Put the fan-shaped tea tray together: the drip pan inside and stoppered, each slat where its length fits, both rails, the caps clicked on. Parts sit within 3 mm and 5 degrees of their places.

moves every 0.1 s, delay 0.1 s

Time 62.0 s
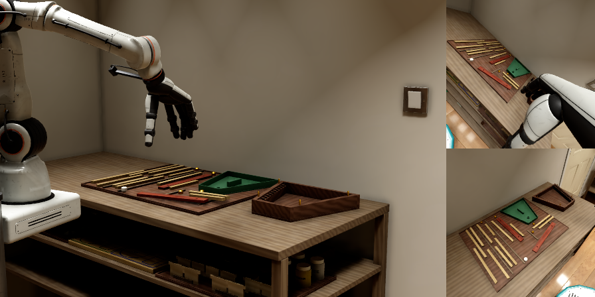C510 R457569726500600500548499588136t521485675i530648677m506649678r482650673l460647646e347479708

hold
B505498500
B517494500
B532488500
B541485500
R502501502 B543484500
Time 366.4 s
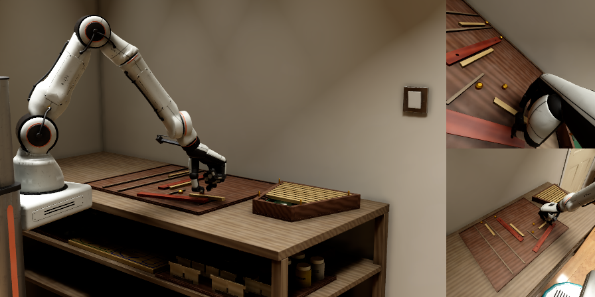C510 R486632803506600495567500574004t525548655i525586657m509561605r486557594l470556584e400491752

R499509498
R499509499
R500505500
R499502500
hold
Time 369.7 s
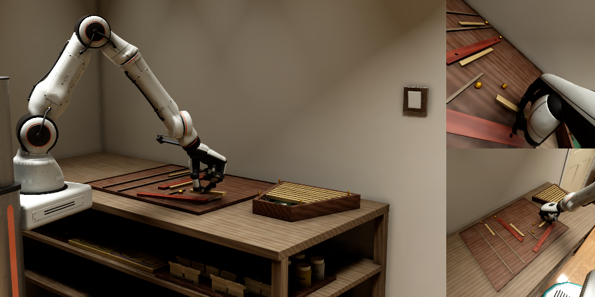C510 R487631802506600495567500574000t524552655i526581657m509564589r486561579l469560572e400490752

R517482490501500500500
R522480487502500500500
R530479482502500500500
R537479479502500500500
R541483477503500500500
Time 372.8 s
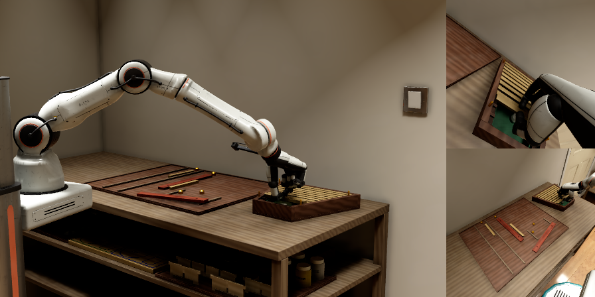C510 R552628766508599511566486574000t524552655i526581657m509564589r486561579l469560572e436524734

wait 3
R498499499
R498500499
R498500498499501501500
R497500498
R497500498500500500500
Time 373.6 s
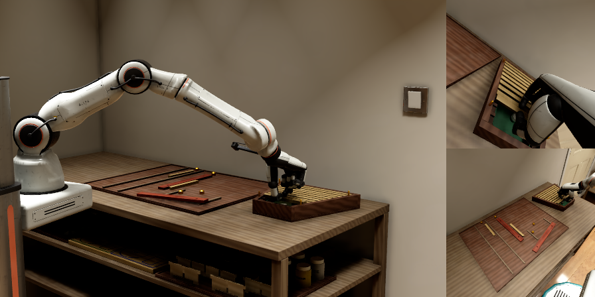C510 R552628766508599510566488574000t524552655i526581657m509564589r486561579l469560572e435524734

R497500498
hold
R498499499
R498499498
R498500499
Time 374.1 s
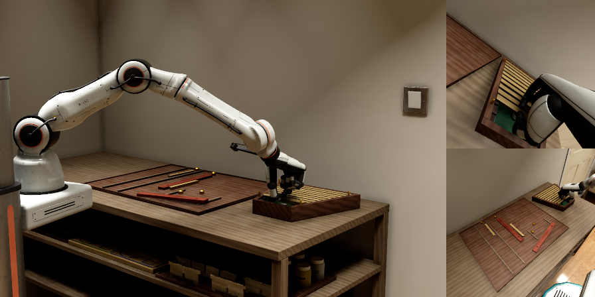C510 R551628765508599510566487574000t524551655i526581657m509564589r486561579l469560572e435524733

hold
R499500500
R499500500
R499500500
R499500500
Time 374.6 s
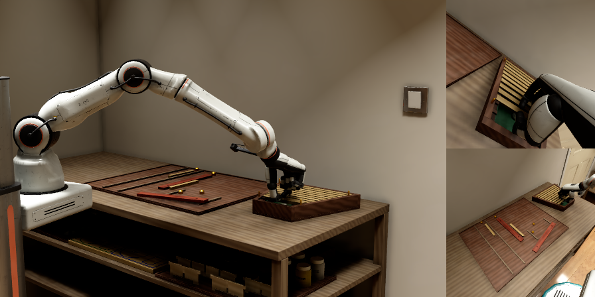C510 R551629765508599510566487574000t524552655i526581657m509564589r486561579l469560572e435524733

hold
hold
Rt502505498i500496498
hold
hold
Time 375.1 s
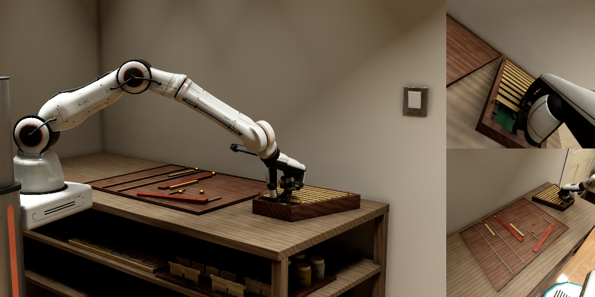C510 R551629765508599510566487574000t525551655i526581657m509564589r486561579l469560572e435524733

hold
R499499500t501504499i500497499
Rt500501500i500499500
Rt500499500i500501500
Rt500498500i500502500
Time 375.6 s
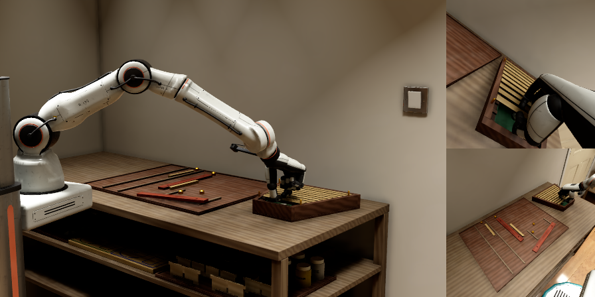C510 R551629765508599510566487574000t525551655i526581657m509564589r486561579l469560572e435524733

Rt500497500i500503500
Rt500497500i499503500
Ri499503500
Rt500498499i499503500
Rt500498500
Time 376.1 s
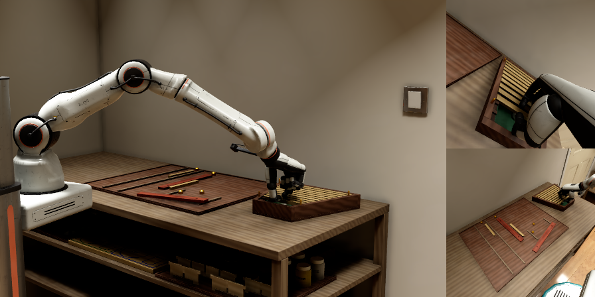C510 R551629765508599510566487574005t524548655i525584656m509564589r486561579l469560572e435524733

Ri500501500
R499498500
R499496500t500498500i500499500r501500500l499500500
R499491500499500500500
R499484500497500502500t500501500m500498506r500500504l500498504
R500479501496500503500m500497510r499498505l501499505
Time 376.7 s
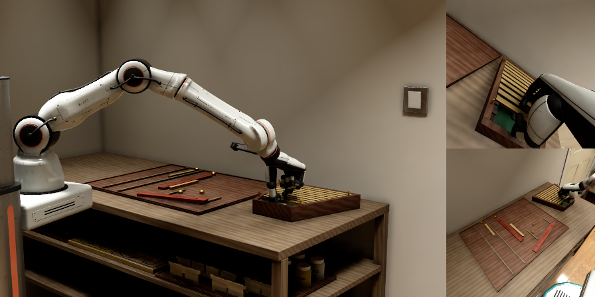C510 R551628765507599509566488574007t524546655i525585656m509564589r487561579l468560572e435523734

R500479501495500504500i500501500m500497511r499497510l501498505
R500481500494500504500m500500508l502497505
R500485500495500503500m500501506r500500505l501497505
R500489501497500502500m500500503r500500503l500501504
R499494501m500500503r500500503l500500503
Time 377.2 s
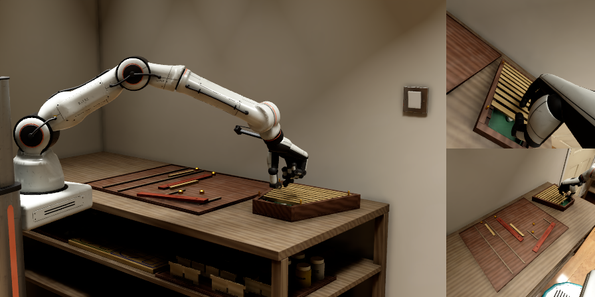C510 R551619765501600501567498574005t525548655i525586656m509561602r486558590l469556579e434522736

Rl501500503
Rr500499502
hold
R498499500t500496500i500503500
R494499504500502500500t500491500i499509500
R489499510501505500500t499485502i498514500
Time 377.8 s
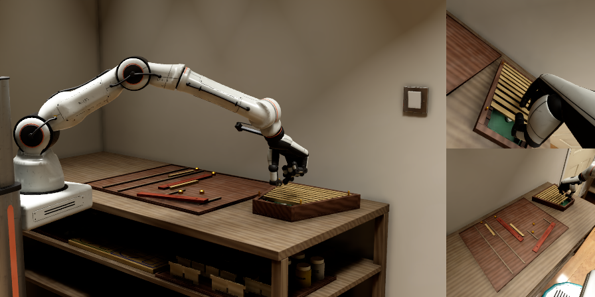C510 R551617765500600500567500575006t524547655i525587656m509561605r486557594l470556584e434522736

R483498516501509499500t495484508i496516508
R478498520500511499500i497510508
R475498524500512500500i498506507
R476498524500512500500t499498503
R478498521500511499500
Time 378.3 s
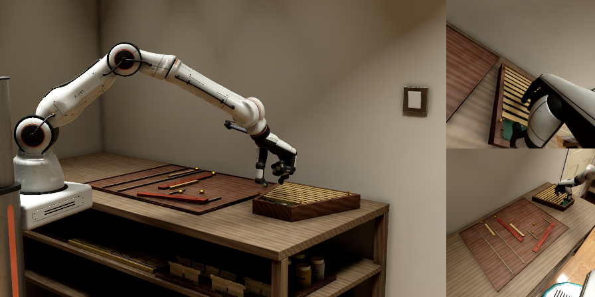C510 R542617775500600501578499562035t520528663i521606665m509561605r486557594l470556584e425510741

R480498519500510499500
R482499517500508500500t502499500
R484499515499507500500
R486499513499507500500
R488499511500506500500
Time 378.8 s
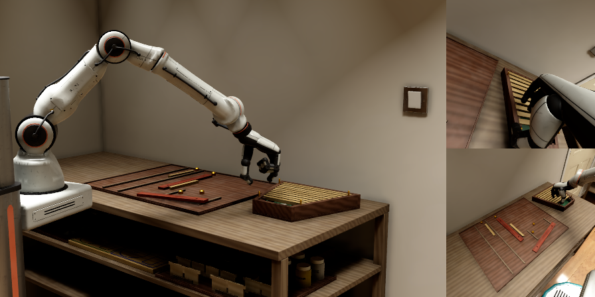C510 R532617785501600501588498547036t521526664i521607666m509561605r486557594l470556584e417502747

R489499510500505500500
R489499509500505500500
R490498509500504500500
R491498508500504500500
R491499507500504500500
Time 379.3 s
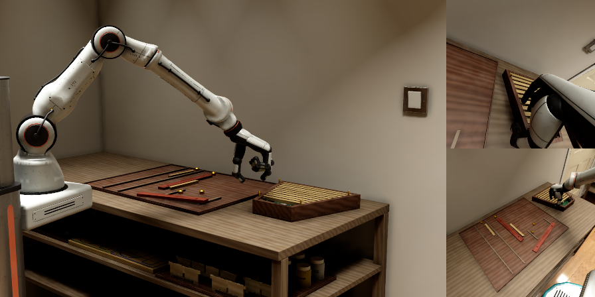C510 R527617790502600501593498537037t522526664i521607666m509561605r486557594l470556584e412498750

R492499506500504500500
R492499507500503500500
R493498507500503499500
R493498506499503499500
R492499505499503500500
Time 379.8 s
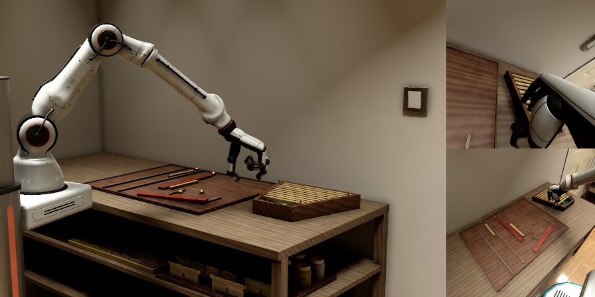C510 R523617794502600501595497530037t522526664i521607666m509561605r486557594l470556584e409497752

R493499506500503500500
R493499506500503500500
R493499506500503500500
R492499506500504500500
R492499506500504500500
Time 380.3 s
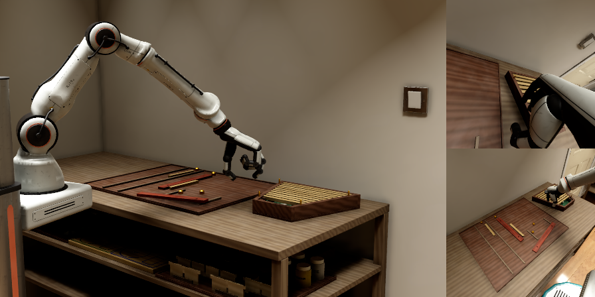C510 R520617797502600501597497525037t522526664i521607666m509561605r486557594l470556584e407496754

R492499507500503500500
R492499507500503500500
R491499507500504500500
R491499508500505500500
R490499510500505499500
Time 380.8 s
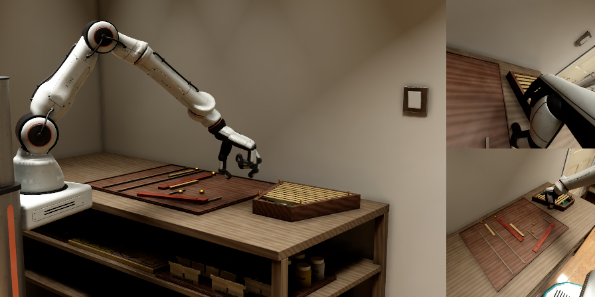C510 R516617801503600501598497518037t522526664i521607666m509561605r486557594l470556584e405495756

R489499510500506499500
R487499511500506500500
R485499514500507500500
R482499517500509500500
R479499520500511500500
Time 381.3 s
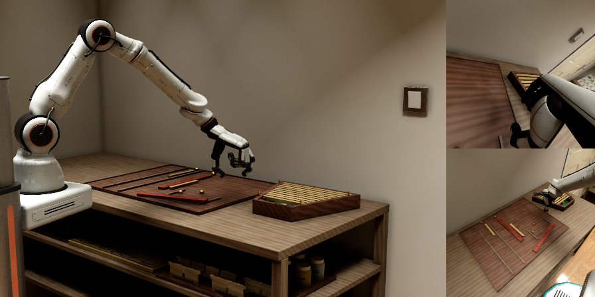C510 R511617807503600501600497507037t522526664i521607666m509561605r486557594l470556584e401494760

R476499524499512499500
R473499527499514499500
R472499528500515500500
R471500528500515500500
R471500528499514500500
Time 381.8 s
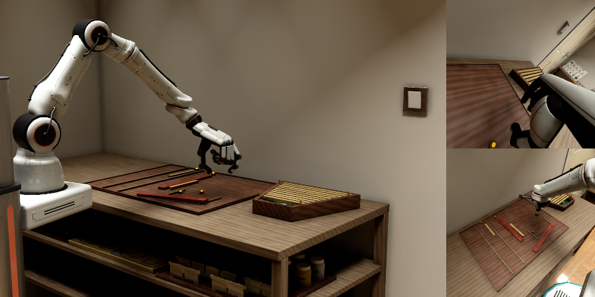C510 R497616821505600500598495481037t522526664i521607666m509561605r486557594l470556584e396494768

R472499528499514500500
R472500527499514500500
R472501527500515500500
R472503528500515501500
R472509528500515501500
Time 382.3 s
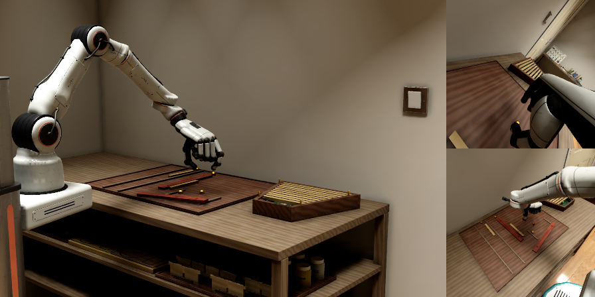C510 R482616836506600498589493454037t522526664i521607666m509561605r486557594l470556584e392499780

R472516527499514501500
R477524523499511501500
R484526516500508500500
R491521507
R497513502501501501500
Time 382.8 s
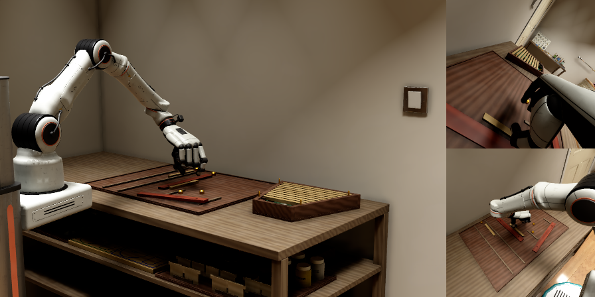C510 R469626850506600495575492435037t522526664i521607666m509561605r486557594l470556584e392510795

hold
R500501499
hold
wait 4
R500499498
R501499498
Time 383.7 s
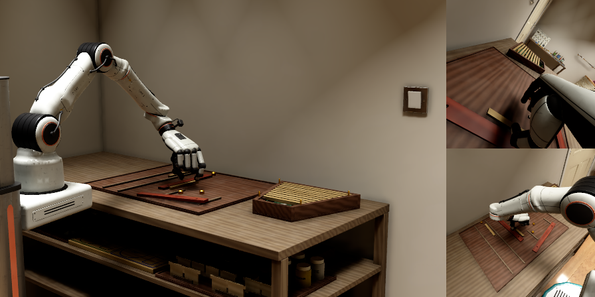C510 R469630850505600496575493434037t522526664i521607666m509561605r486557594l470556584e393512796

hold
hold
hold
R499501499
R500503499499501500500
R500504499
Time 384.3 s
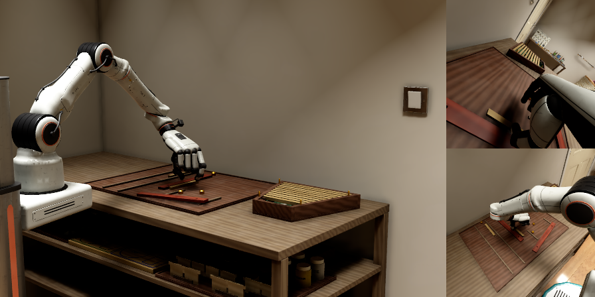C510 R469630850505600496575493434037t522526664i521607666m509561605r486557594l470556584e393512796

R500504500
R500504500
R500504499
R499504499
R499503499
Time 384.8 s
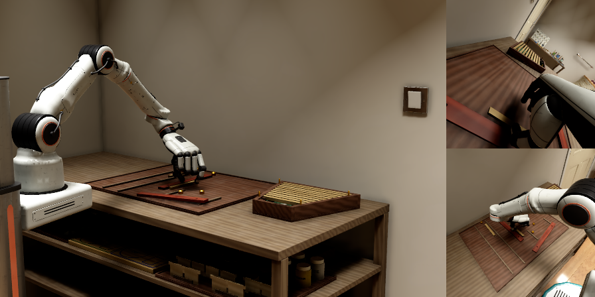C510 R469633850505600495574493434037t522526664i521607666m509561605r486557594l470556584e394514797

R500503499
R500504499
R501503499
R500498499t500500501
hold
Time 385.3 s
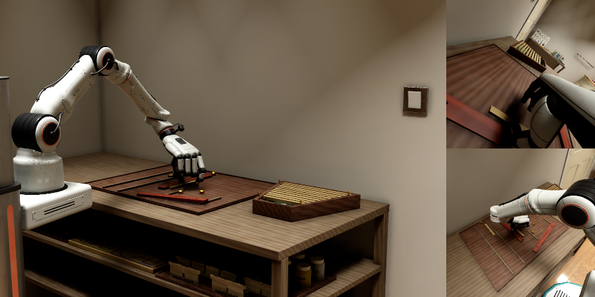C510 R469634850505600495574493434036t521527664i521607666m509561605r486557594l470556584e394515798

hold
hold
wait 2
R502500497
R504500494
R506499493
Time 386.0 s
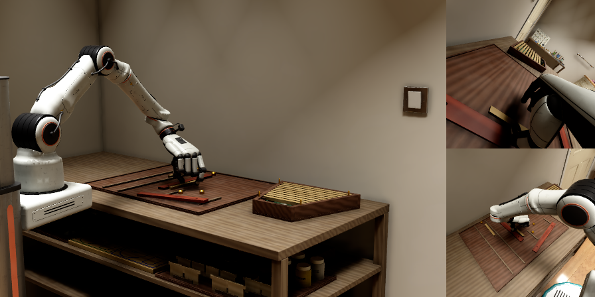C510 R469634850505600495574493434037t521526665i521607666m509561605r486557594l470556584e394515798

R506499494
R505500495
R503500496
hold
Rt500501499
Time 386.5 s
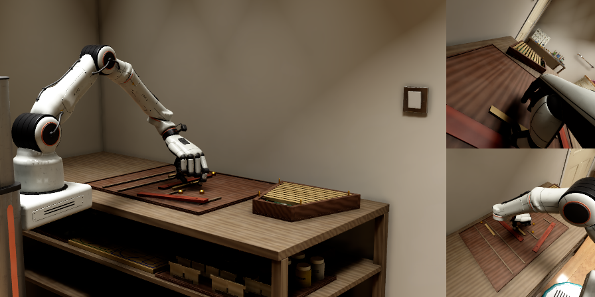C510 R472634848505600495574493434037t521526665i521607666m509561605r486557594l470556584e395514796

hold
hold
R500498499i501497495
R500497499i502491490
R499495500i503488492
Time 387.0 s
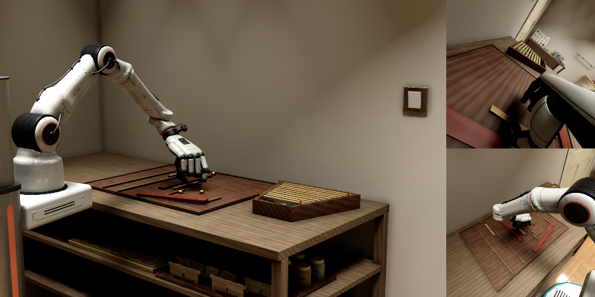C510 R472634847505600495574493434035t521527664i521606665m509561605r486557594l470556584e395514796

R497495502501500501500i502490496
R496495504i501490499
R495497504501500501500t501502499i500499500
R493498506502500502500t501506495i500498499m500500498r500500498l500500498
R493499507502500503500t502506491i501496500m500501500r500501500l500499500
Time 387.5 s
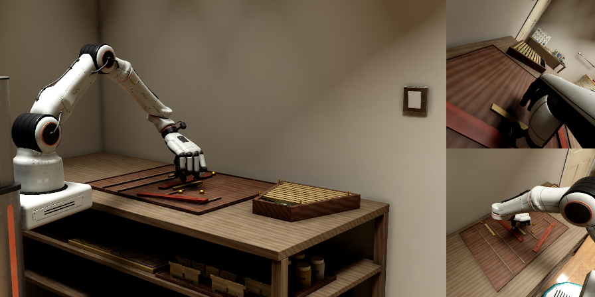C510 R470632849503600496574495433027t522528663i524592656m509561605r486557594l470556584e394513796

R494499506502500502500t502509492m500500501r500500501l500500501
R495500504502500502500t502510496i500496501r500500501
R496499503t501509499i500498500
Rt501507500i500499500
R498499500t500499499i500497499m500500499r500500499l501500499
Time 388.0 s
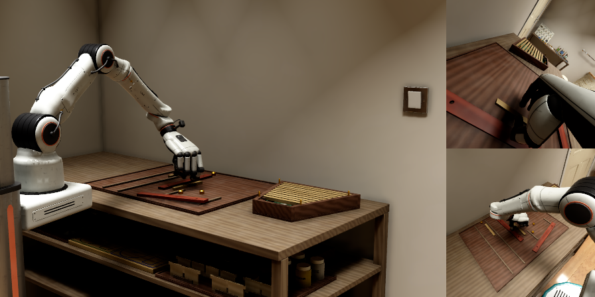C510 R467632852500600499575499433011t524541655i525587657m509561606r486557594l469556585e394513796

Rt500499500i500499500m500501500l501500500
Rt500504500
hold
Rt500503499i500498499m500500499l500500499
Rt500501500i499500500m499500500l500499500
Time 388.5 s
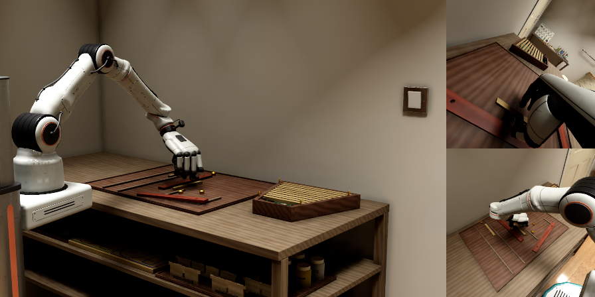C510 R467632853500600499575499433006t524546655i525586657m509562605r486557594l470556585e394513796

Rt500501500i500501500l500499500
Ri500501500m500500501r500500501l500500501
R500500499
R501504499501501500500
R501508498
R501509498501501500500
R501508498
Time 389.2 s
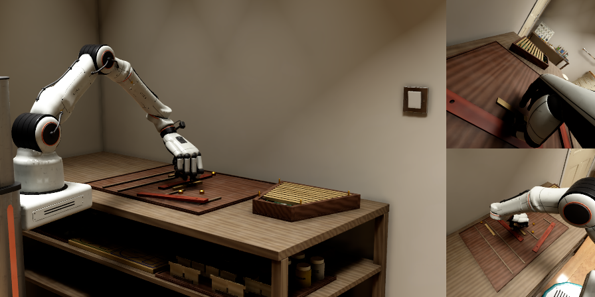C510 R467634853500600500574500433005t524547654i525586656m509562606r486557594l470555585e394514797

R501506498
R500504499
hold
hold
hold
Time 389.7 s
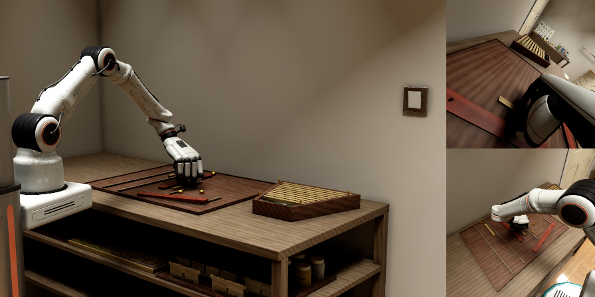C510 R468637852500600500574500432005t524547654i525586656m509562606r486557594l470555585e395515798

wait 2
Rt500505500i500495500
hold
Ri501495500
Rt500503500i501495500
Rt500498500i500499500
Rt500501498i500498498m500500498r500500498l501500498
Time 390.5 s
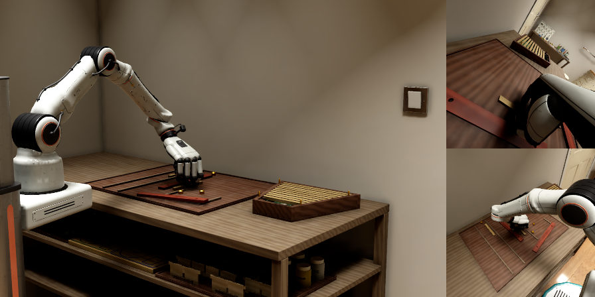C510 R468637852500600500574500432000t524552655i526581658m509562606r486557594l470555585e395515797

Rt501504497i501496497m500499495r500500496l501500496
Rt501506498i501495498r500500496l501501496
Rm500500495r500500496l501501496
Rm500500495r500500496l501501496
Rt500505498r500500496
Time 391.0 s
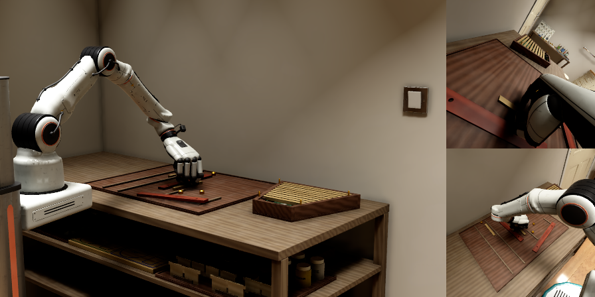C510 R468637852500600500574500432000t525551655i526581657m509561599r486557589l470556580e395515797

Rm500500496r500501496l500501497
Rm500500496r500501496l500501497
R500497499
R500493499m500501496r499501496l500501497
R502486496500499500500
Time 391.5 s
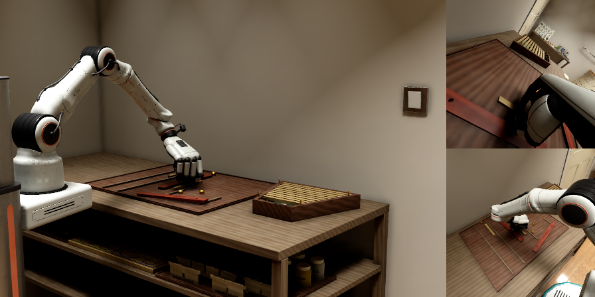C510 R468637852500600500574500432000t524551655i526581657m509561593r487558583l470558575e395515797

R505478493500497500500
R512473486500493500500m500502498r500502498l500501498
R520470477500489500500
R526471469500485500500
R531472465499483499500t501505498r499502499
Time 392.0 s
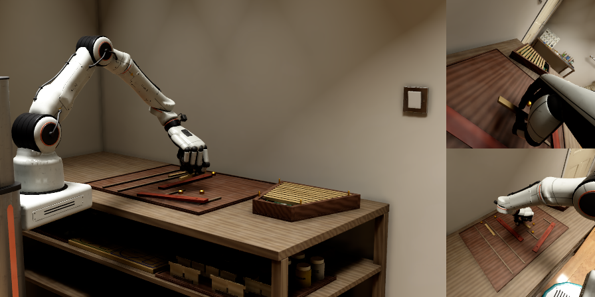C510 R474624845500600501582500443000t524551655i526581657m509564589r486560579l469559572e394506789

R531478464499482499500
R529485466500483499500
R528492467500484499500
R527496469500485499500
R526499469500485499500
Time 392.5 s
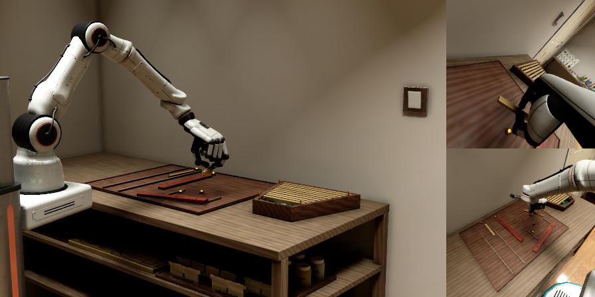C510 R491615826501600500596499473000t524551655i526580657m509564589r485561579l469559572e395495772

R526499469500485498500
R526499470501485498500
R525499471501485499500
R523499473501487499500
R520499476500489499500
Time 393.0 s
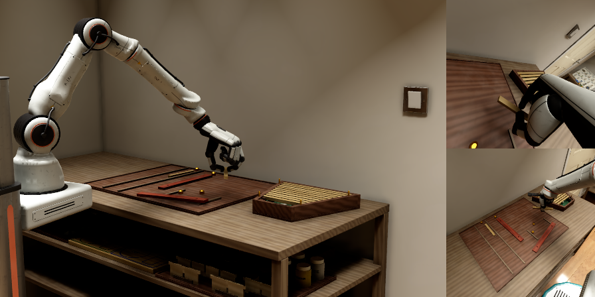C510 R505615810502600500600498501000t524551655i526580657m509564589r485561579l469559572e398493762

R516499481500491499500
R513499486501493498500
R511499488501494499500
R508499489500495500500
R507498490500496499500
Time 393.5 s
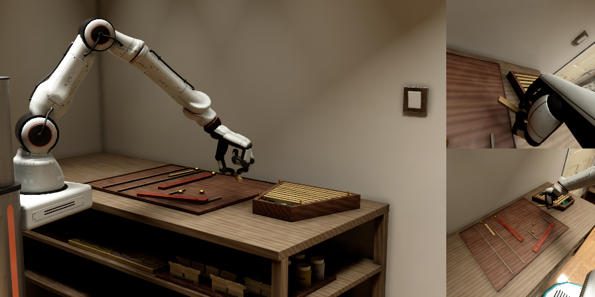C510 R513616802503600501599497516000t524551655i526580657m509564589r485561579l469559572e402493756

R506498492500497499500
R505499493500497499500
R505499493501497500500
R504499493501497500500
R505499494500497499500
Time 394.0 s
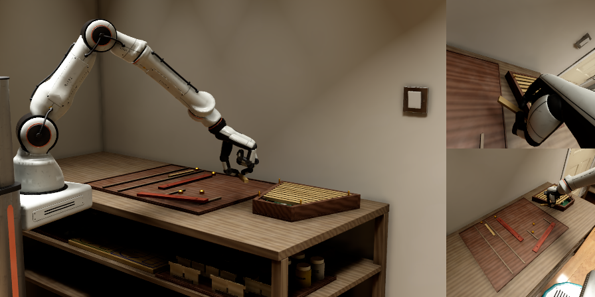C510 R517616797503600501597496523000t524551655i526580657m509564589r485561579l469559572e404494754

R505499494500497499500
R504499494
R503498494500498500500
R503498495500497500500
R504498494501497500500
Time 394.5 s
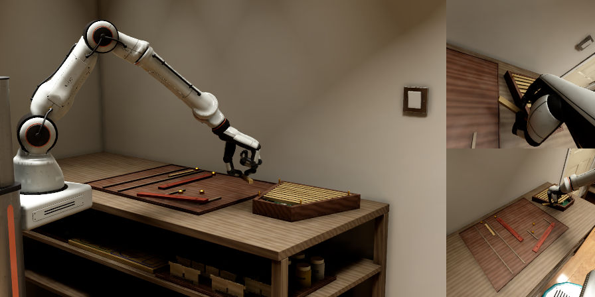C510 R520615794504600501596496528000t524551655i526580657m509564589r485561579l469559572e406494752

R504499494501497500500
R503499494500497500500
R503499494500498500500
R504499494500498499500
R505500494500497499500
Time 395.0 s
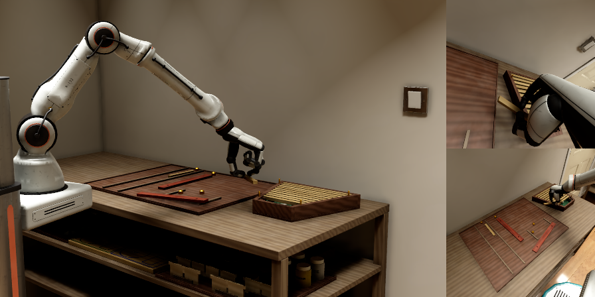C510 R522615792504600502594496532000t524551655i526580657m509564589r485561579l469559572e408495750

R505499493500496500500
R505499492500496500500
R506498492500496500500
R506499491500496500500
R507499490501496499500
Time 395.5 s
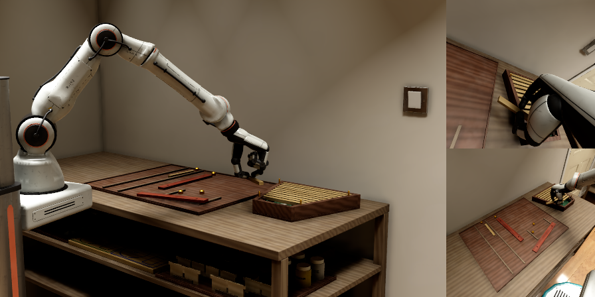C510 R526615788504600502592496540000t524551655i526580657m509564589r485561579l469559572e410497749

R509499489501495499500
R511498487501493500500
R512499485500492500500
R514499483500492499500
R516498480501491499500
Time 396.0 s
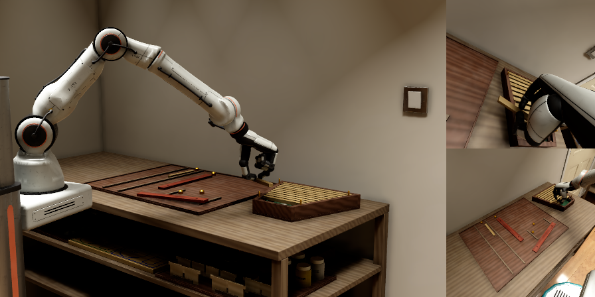C510 R531616782504600503587495549000t524551655i526580657m509564589r485561579l469559572e415500745

R518499477501489500500
R521499475501487500500
R523500474501487499500
R522501474501488499500
R518504478501489499500
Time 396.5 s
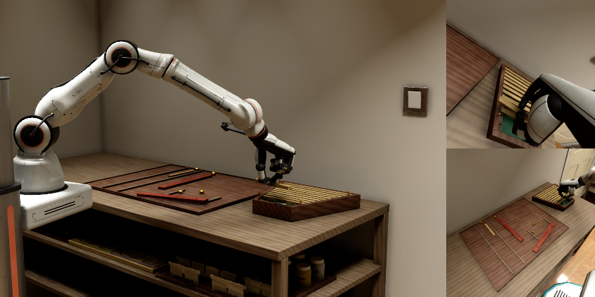C510 R544616768504600505572494569000t524551655i526580657m509564589r485561579l469559572e425510738

R513510484501492500500
R507512491501496500500
R502510497
R499505500
R498502500
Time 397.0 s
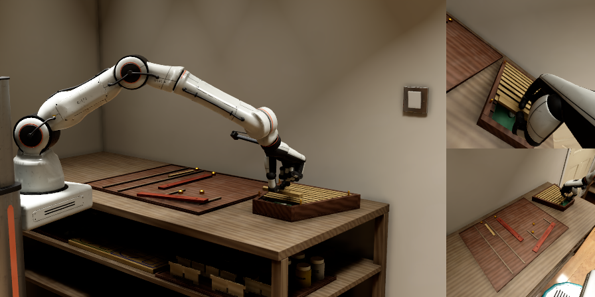C510 R549621762504600506565493576000t524551655i526580657m509564589r485561579l469559572e433521733

hold
hold
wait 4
R499498501
R498498501
hold
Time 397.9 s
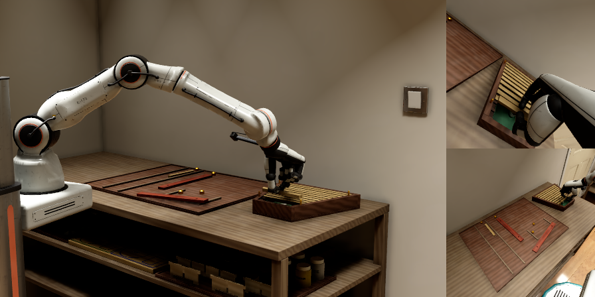C510 R549621762504600506565493576000t524551655i526580657m509564589r485561579l469559572e433521733

hold
hold
R499503500
R498506500499500500500
R497507500
R497506500
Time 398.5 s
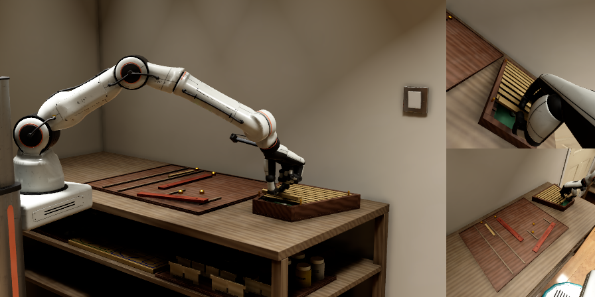C510 R548623762504600505565493576000t524551655i526580657m509564589r485561579l469559572e433521733

R498508500
R498510500
R498507500
R498503500
R499500500
